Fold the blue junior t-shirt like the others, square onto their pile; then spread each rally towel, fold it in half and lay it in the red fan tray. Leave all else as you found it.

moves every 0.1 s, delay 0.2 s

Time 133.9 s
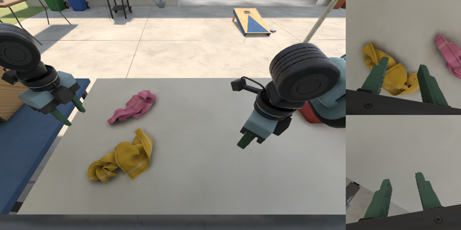C550 R552589298500600500569500573039e624548276 L425587319500600500539500592047e371529265 E500550

R472508496500517501500 L511507506500506500504
R471508497500517501500 L511507506500506500500
R471509497500517500500 L511508506500506500500
R470509497500517500500 L512508506500507500500
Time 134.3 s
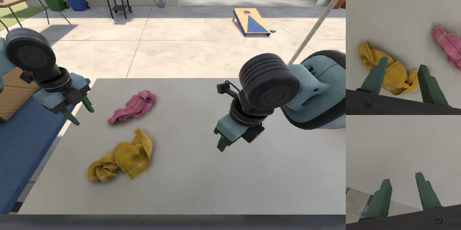C550 R540592297500600500585500553039e615549284 L430590321500600500547500588051e374529269 E500550

R470509497500518501497 L512508506500507500500e509499510
R470509497500518501500 L512508507501506500500e509499510
R469509497500517501500 L512508507501506500504e509501510
R469509497500517500500 L512509506500506500500e509502510
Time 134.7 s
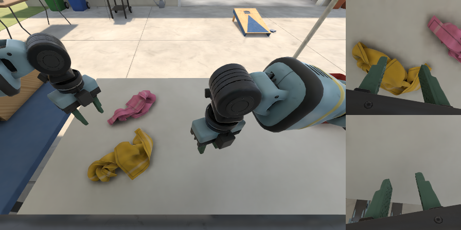C550 R527596296500600500596500529035e603552291 L435594324500600499556501583051e378529274 E500550

R469509496500517500500 L513509506500506500500
R468509497500517501500 L515509506499507499500
R467509497500517501500e468504507 L516509506498507498500
R464509497500517500500 L518509507498507498500
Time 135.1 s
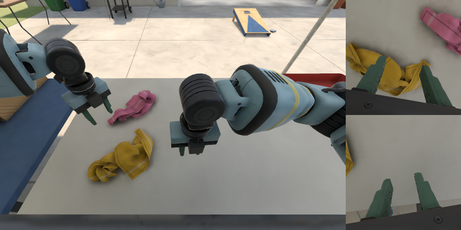C550 R513600294501600500600499504036e590555296 L441598327500600500563500578055e382530278 E500550

R462509497500517500500 L520510508498507498500
R462510496500517501500 L522510508498507498500
R462511496500517501500 L523510507498507498500
R462512497500517501500 L522512506498506498500
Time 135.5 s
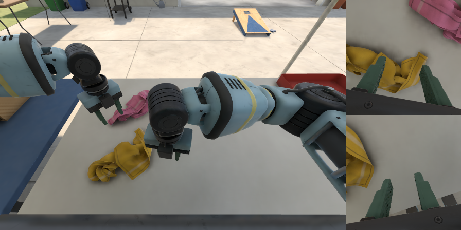C550 R498604293501600500598499478036e574557299 L448602330502600497571501570055e388533284 E500550

R463513497501517500500 L521514506498506498500e516506511
R466514497501516500500 L519514505499507498500e515507510
R469514498500515501500 L516514504499507498500e514509509
R474515499500514501500 L512515502498505498500e510509506
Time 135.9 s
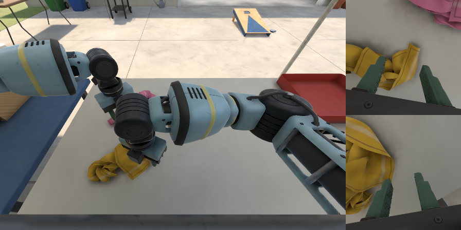C550 R482609292500600500589499454036e558561299 L458607332505600493578501563055e396536290 E500550

R479517500500513500500 L509516501498504498500e507509504
R484518500500510500500 L505518500499504499500e505509503
R488518500500508501500 L504518500
R492517500501506501500 L503516500499501500500
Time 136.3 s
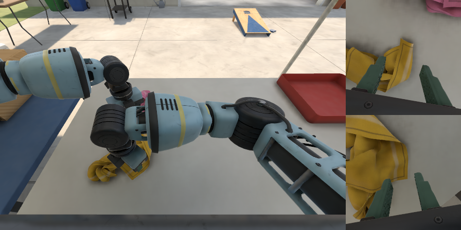C550 R470616291501600500577499436036e547565296 L463613333507599490583500556055e401540293 E500550

R494514500501504500500 L502512500499501499500
R495511500500503500500e496502498 L501510500500501499500
R496508500500503500500 L500508500
R498505500 L501505500500501500500
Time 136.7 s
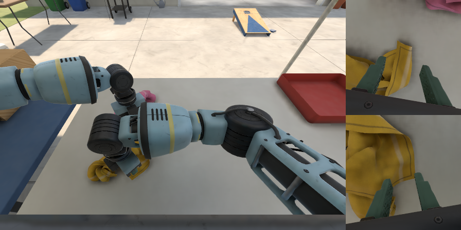C550 R466623291500600500570500429036e543569294 L465620333507599488584501554055e403543294 E500550

hold
hold
hold
R500501500 L499503500
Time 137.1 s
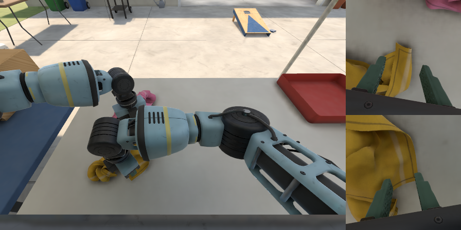C550 R465626291500600500568500427036e542569294 L465622333507599488585500553055e403545294 E500550

R500503500 L500507500
R500506501 L500511500
R499508501 L500513500
R499508501 L500514500
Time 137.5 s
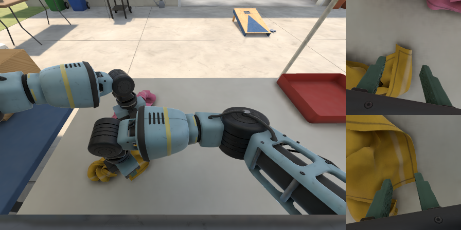C550 R465626291500600500568500427036e542569293 L465624333507599488585500553055e404546294 E500550

R499507501 L500514499
R499506501 L500512500
R500505500 L500509500
R500503500 L500505500
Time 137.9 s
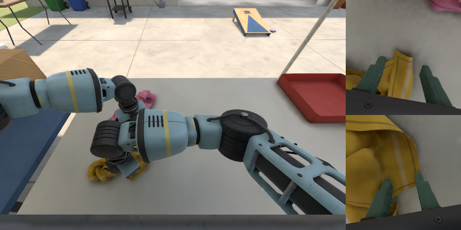C550 R465629292500600500568500427036e542571293 L465630333507599488585500553055e404549294 E500550

hold
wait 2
R500501500
R500503500 L500500500
R500504500
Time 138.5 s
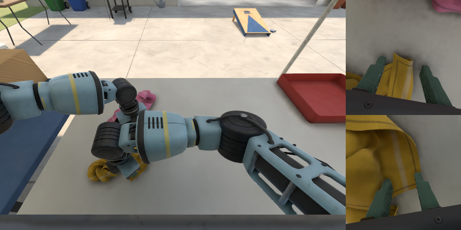C550 R465631292500600500568500427036e541572292 L465632333507599488585500553055e405550294 E500550

R500505500
R500505500
R500505500
R500504500
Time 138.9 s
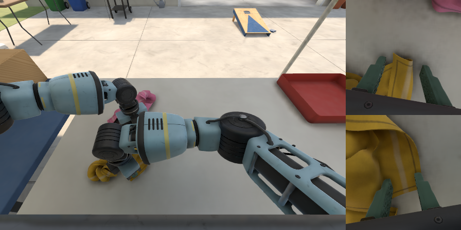C550 R465632292500600500568500427036e541572292 L465632333507599488585500553055e405550294 E500550

R500504500
hold
R500503500
hold
R500502500
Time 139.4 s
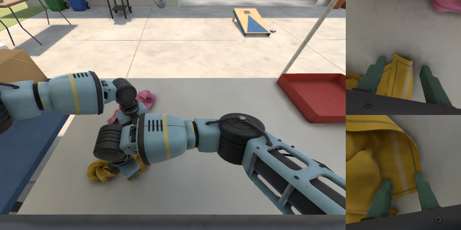C550 R465634292501600500568500427036e541573292 L465632333507599488585500553055e405550294 E500550

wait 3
R500502500500500501496
hold
hold
R500503501
R499502501500500500496
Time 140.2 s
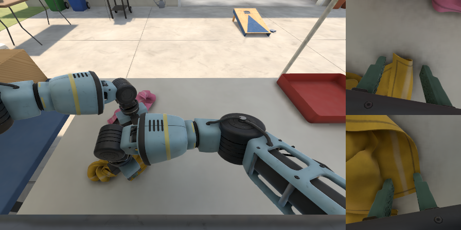C550 R465633292500600500568500427032e542573292 L465632333507599488585500553055e405550294 E500550

hold
hold
R500503501
R500502501500500500496
hold
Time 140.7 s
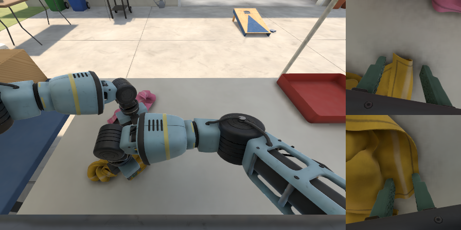C550 R464633292500600500568500427028e541573292 L465632333507599488585500553055e405550294 E500550

R499502501
hold
R500503501500501500497
R500502501
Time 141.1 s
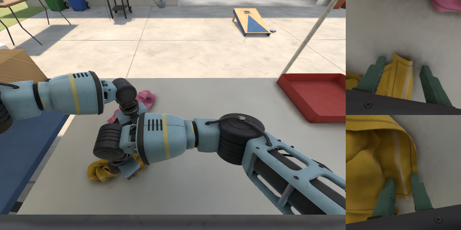C550 R464633292500600500569500427024e541573292 L465632333507599488585500553055e405550294 E500550

hold
hold
R500503501501500500496
hold
R500502501
